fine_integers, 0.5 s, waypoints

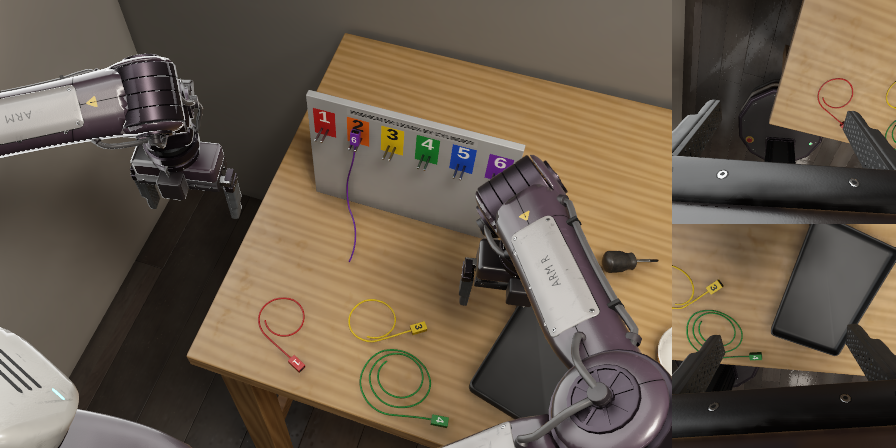R 446 -422 183, 0 0 -100, 0 -100 0, 110. L 511 30 231, 0 0 -100, 0 -100 0, 110. Camera -23 -295 1116, 51 12 -85, 16 -99 -4
44575,-42231,18314,-31388,-11,31,11000,51108,2957,23087,-31411,-2,11,11000

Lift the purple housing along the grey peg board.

44567,-42196,15182,-31397,-14,15,11000,51067,2962,19932,-31416,5,5,11000
